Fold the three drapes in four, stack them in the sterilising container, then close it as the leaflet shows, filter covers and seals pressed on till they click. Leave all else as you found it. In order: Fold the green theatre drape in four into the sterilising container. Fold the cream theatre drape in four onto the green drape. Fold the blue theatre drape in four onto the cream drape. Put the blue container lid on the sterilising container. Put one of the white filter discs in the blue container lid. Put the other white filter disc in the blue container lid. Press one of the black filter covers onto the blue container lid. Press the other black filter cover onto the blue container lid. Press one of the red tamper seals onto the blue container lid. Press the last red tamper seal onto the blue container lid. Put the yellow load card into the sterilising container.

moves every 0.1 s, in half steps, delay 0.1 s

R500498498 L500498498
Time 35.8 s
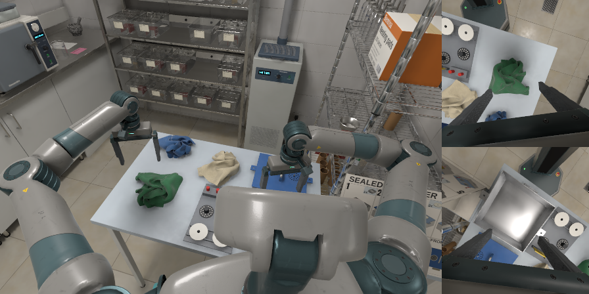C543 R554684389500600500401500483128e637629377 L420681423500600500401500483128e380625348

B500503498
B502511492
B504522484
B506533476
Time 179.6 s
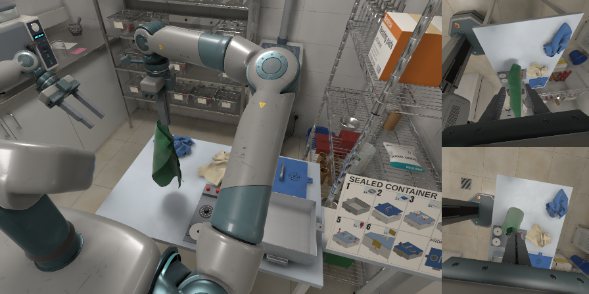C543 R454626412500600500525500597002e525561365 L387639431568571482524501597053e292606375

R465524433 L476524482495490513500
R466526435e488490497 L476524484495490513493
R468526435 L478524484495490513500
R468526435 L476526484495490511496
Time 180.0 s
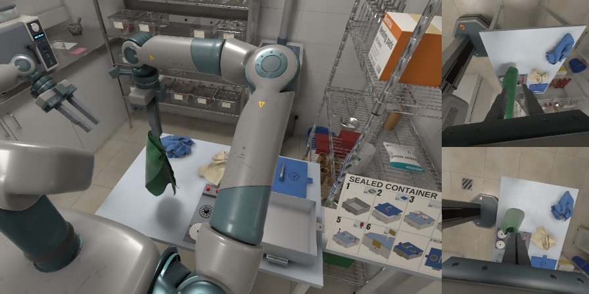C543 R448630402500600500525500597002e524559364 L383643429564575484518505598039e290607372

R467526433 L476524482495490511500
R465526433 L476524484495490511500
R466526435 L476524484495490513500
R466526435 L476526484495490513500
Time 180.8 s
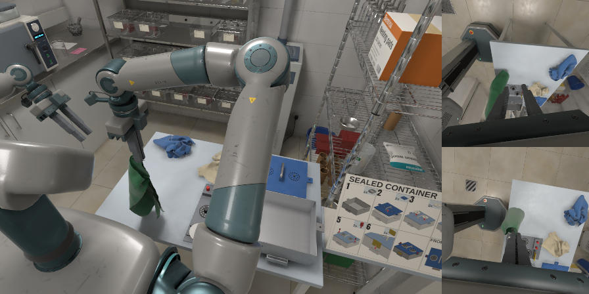C543 R437639382500600500525500597002e518555363 L375652425557581486506512599035e286610367

R466526435 L474524484495490513500
R468526435 L476524484495490513500
R468526435 L476524484497490512500
R470526439 L478522484495490511500
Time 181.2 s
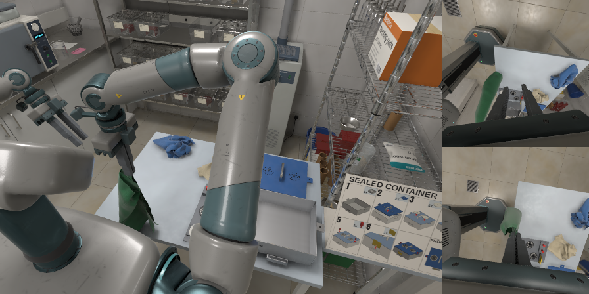C543 R431643372500600500525500597002e512553362 L371656423552584487500515599035e285612365

R478528462 L483520486495490511500
R491532491 L489518487495488511500
R503536514 L495516488495488511500
R510538525 L499516490495486511500
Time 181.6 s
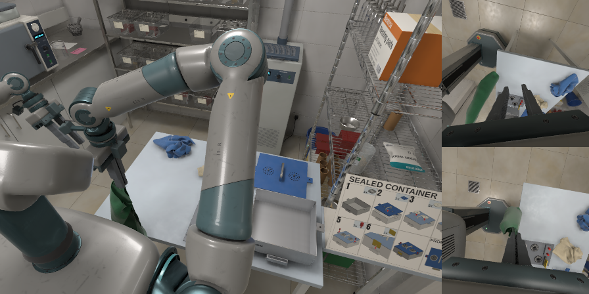C543 R427647366500600500525500597002e507553363 L368660420548587488493518598035e284613363

R511538529 L499514492495486509500
R509538527 L497514490495486509500
R509538527e496522517 L497514488495486509500
R509536527e498522516 L497514488495486511500
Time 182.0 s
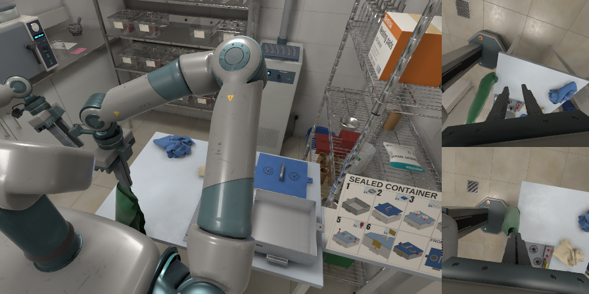C543 R428654370500600499525500597002e508557367 L367663420544589488485520597035e283613362

R511538535 L501516488497484510500
R514540543502500504500 L505516487497484510500
R517542549 L509518487497482510500
R517542551503500506500 L509518487497482510500
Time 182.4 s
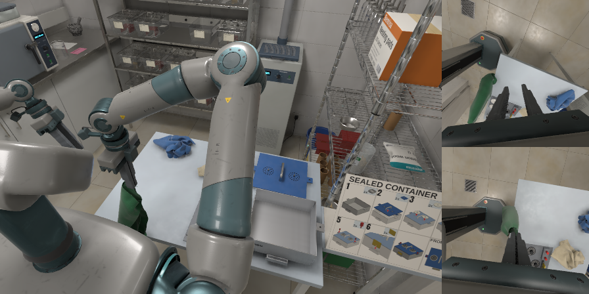C543 R429659375500600500525500597002e508561369 L367665418541591490477521595035e283614362

R517542551503500506500 L509518485497482510500
R515540549 L509516487497484510500
R509528535 L507510489499488508500
hold
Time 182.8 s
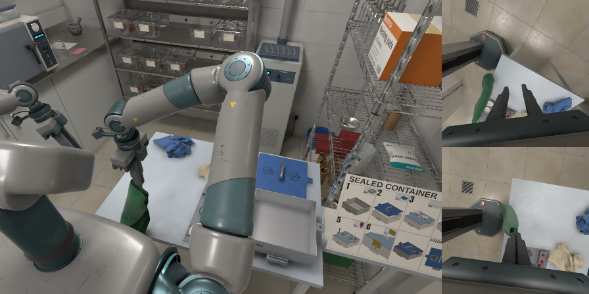C543 R432667385497600501525500597002e512567373 L368669416536593492465521591035e283614362

R503504506
hold
hold
hold
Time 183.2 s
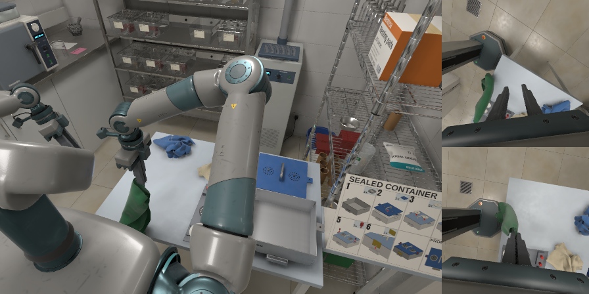C543 R432669387497600501525500597002e512569374 L369669416534594493462521590035e284613363

hold
hold
R504498498 L504498498
R506498497
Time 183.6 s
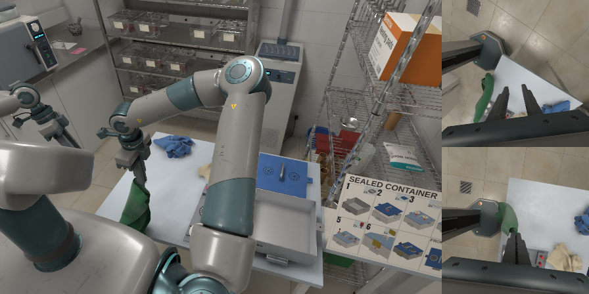C543 R432669387497600501525500597002e512569374 L369669416534594493462521590035e284613363

hold
hold
hold
hold
R505512514500500502500 L503504494498494502500
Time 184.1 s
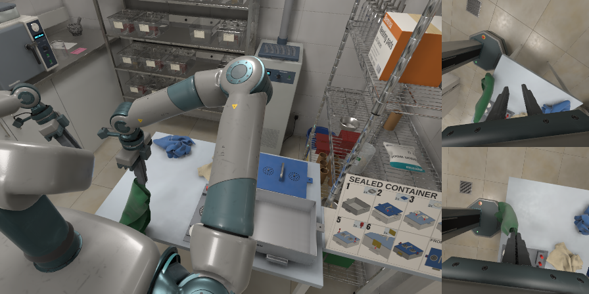C543 R433669387497600501525500597002e513569374 L369669416534594493462521590035e284613363

R509526529500500504500 L507510491499488506500
R514538545501500506500 L509514487497484508500
R515540551 L511516487497484510500
R517542553503500506500 L509516485497482510500e507488509
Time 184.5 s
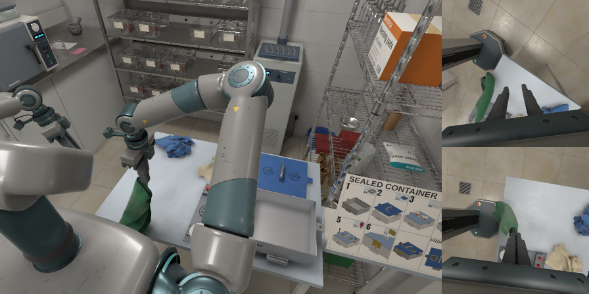C543 R434673392495600501525501597002e514572375 L370671415532595494456521588035e284613364

R515542551 L509518485497482510500
R515542551503500506500 L507516485497482510500
R515540551503500506500e510540515 L507516485497482510500
R515542553503500506500 L509518485497482510500
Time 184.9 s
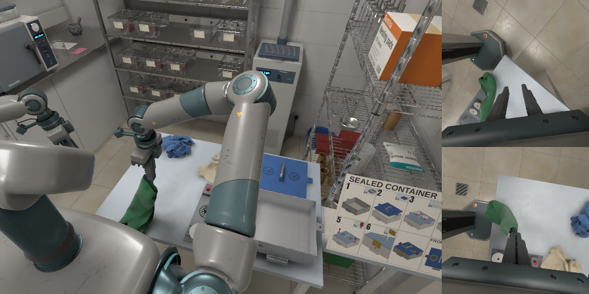C543 R436680401492600501525501597002e517579378 L371674413527596495447519582035e285612365

R515542553503500506500 L509518485497482510500
R515542553 L509518485497482510500
R517542553502500504500 L509516485497482510500
R517542551503500506500 L509516485497482510500
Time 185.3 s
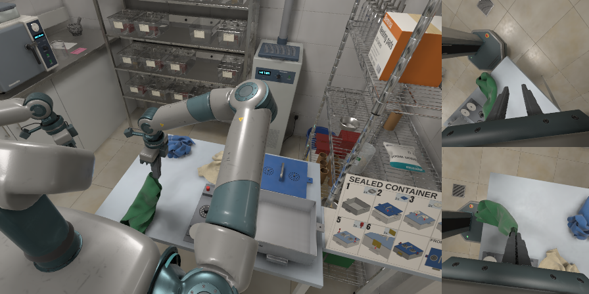C543 R438686409490599502525501597002e519586380 L372677412523597496439518577035e286611367

R517542553 L510516483497482510500
R517542553503500506500 L518516482497482510500
R515542555 L526516481499480508500
R516544557 L532516483499480508500
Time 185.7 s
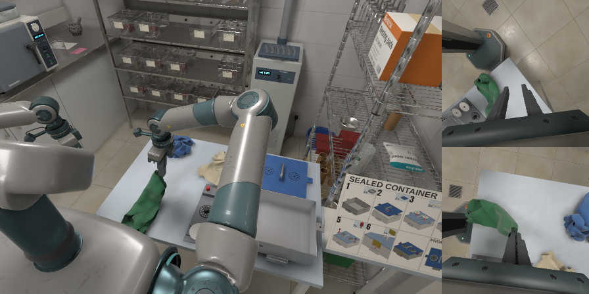C543 R441694419487599503525501597002e521593382 L374680409517598496429515569035e288609370

R516544559502500502500 L536516480501480508500
R516544559502500504500 L538516480501480506500
R518542559 L538516480501480506500
R518542557 L538516480501478506500
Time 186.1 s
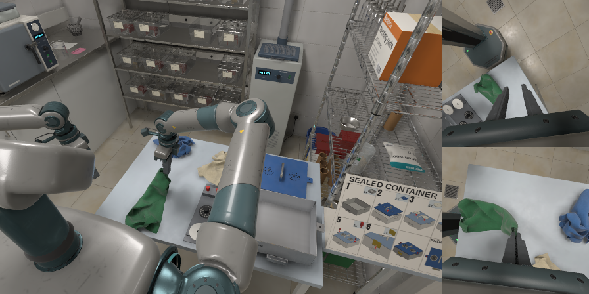C543 R443702428485599503525501597002e521602384 L379683407513599498421512561035e292607375

R518542559502500502500 L538514480499478506500
R518544557502500502500 L538514480499480506500e542478544
R518544559502500504500 L538514480501480506500
R518544559 L538516480501480508500
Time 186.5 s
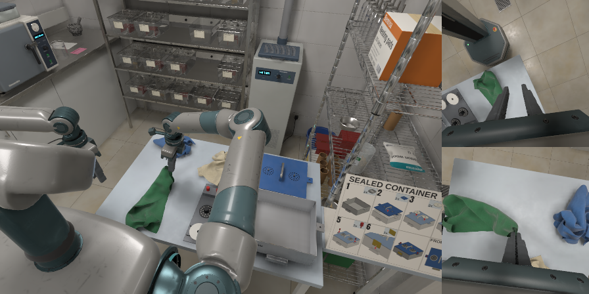C543 R445708437484599503525501597002e519610386 L384686404510599499415509552035e297605382

R516542557502500504500 L538516480501480508500
R516542557 L538514480501480506500
R518542557502500502500 L538514480501478506500
R518544559502500502500 L538514480501478506500
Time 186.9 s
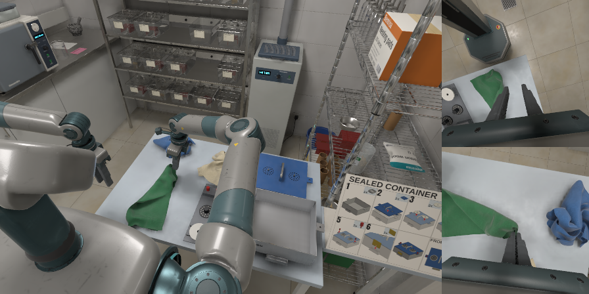C543 R448716447482598504525501597002e517619387 L391689401506600500409505541035e305602389

R518542559502500504500 L538516480499478506500
R516544559 L538516480499480506500
R517540555 L536516480499482506500
R512530539 L527510483501486506500
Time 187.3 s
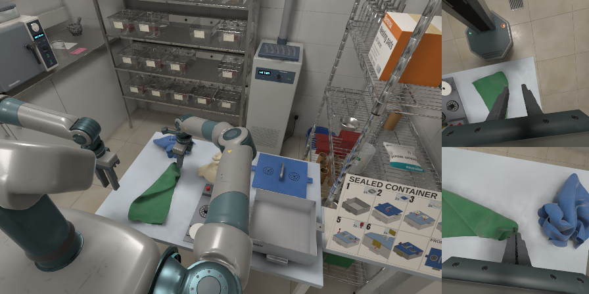C543 R451723457481598504525501597002e512628388 L397692399502600500405502530035e313600396

hold
hold
hold
hold
